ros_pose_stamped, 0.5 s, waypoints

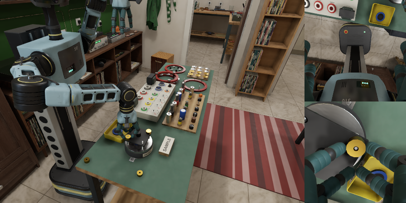R 496 -249 104, 0 0 -100, -95 -31 0, 23, tips 18 -19 130, 19 20 131, -19 8 128, -19 -8 128. L 412 0 510, 0 0 -100, 0 -100 0, 112, tips 19 66 131, 19 -66 131, -19 -66 131, -19 66 131. Base. Camera 702 -811 680, -14 82 -56, 98 19 3
right_pose: {position: {x: 0.4957, y: -0.2487, z: 0.1037}, orientation: {x: 0.810, y: -0.587, z: 0.001, w: 0.002}}
right_gripper: {position: 0.0233}
right_thumb: {thumb_x: 0.0184, thumb_y: -0.0192, thumb_z: 0.1305}
right_index: {index_x: 0.0186, index_y: 0.0202, index_z: 0.1315}
right_middle: {middle_x: -0.0186, middle_y: 0.0081, middle_z: 0.1278}
right_ring: {ring_x: -0.0186, ring_y: -0.0083, ring_z: 0.1277}
left_pose: {position: {x: 0.4124, y: -0.0002, z: 0.5098}, orientation: {x: -1.000, y: 0.000, z: 0.000, w: 0.001}}
left_gripper: {position: 0.1117}
left_thumb: {thumb_x: 0.0186, thumb_y: 0.0661, thumb_z: 0.1310}
left_index: {index_x: 0.0186, index_y: -0.0661, index_z: 0.1310}
left_middle: {middle_x: -0.0186, middle_y: -0.0661, middle_z: 0.1310}
left_ring: {ring_x: -0.0186, ring_y: 0.0661, ring_z: 0.1310}
base: {forward: 0.0000, left: 0.0000, turn_left: 0.000}

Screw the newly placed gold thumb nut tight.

right_pose: {position: {x: 0.4819, y: -0.2657, z: 0.1032}, orientation: {x: 1.000, y: -0.021, z: 0.001, w: 0.000}}
right_gripper: {position: 0.0303}
right_thumb: {thumb_x: 0.0182, thumb_y: -0.0241, thumb_z: 0.1305}
right_index: {index_x: 0.0186, index_y: 0.0233, index_z: 0.1312}
right_middle: {middle_x: -0.0186, middle_y: 0.0229, middle_z: 0.1306}
right_ring: {ring_x: -0.0186, ring_y: -0.0217, ring_z: 0.1310}
left_pose: {position: {x: 0.4119, y: 0.0000, z: 0.5099}, orientation: {x: -1.000, y: 0.000, z: 0.000, w: 0.001}}
